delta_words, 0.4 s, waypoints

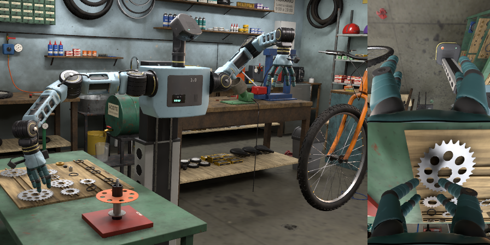R -507 528 1536, 20 97 14, -57 0 82, 35, tips 19 -26 131, 19 26 131, -19 25 131, -19 -25 131. L 454 151 1978, 0 100 0, -82 0 -57, 112, tips 19 66 131, 19 -66 131, -19 -66 131, -19 66 131. Base. Camera 595, 1 17 98, 100 -4 0

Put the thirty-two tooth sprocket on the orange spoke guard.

R right 2 down 30 near 1 tipaway 0 open 1t500500500i500500500m500500500r500500500 L tipaway 0 B500500500
